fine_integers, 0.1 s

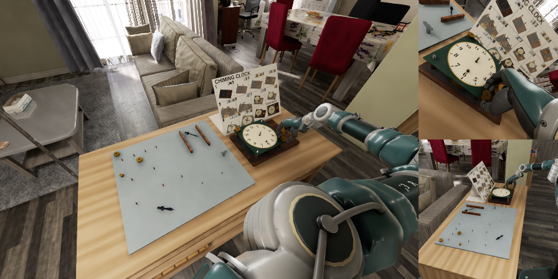R 185 -695 87, -1 1 -100, 96 -27 -1, 30, tips 14 24 124, 24 69 125, 6 69 125, -10 41 62, -21 40 56. Base. Head -49 47. Camera 102 -66 646, 45 -51 -73, -75 -66 0
18466,-69458,8706,-24923,-18920,70,2998,1383,2403,12436,2363,6862,12529,613,6941,12541,-997,4116,6204,-2144,3982,5550,0,0,0,-8490,8216

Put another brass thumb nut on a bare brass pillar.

18472,-69460,8709,-24930,-18908,75,2995,1490,2449,12434,2361,6839,12528,637,6969,12539,-963,4086,6498,-2185,4003,5858,2,2,1,-8470,8219
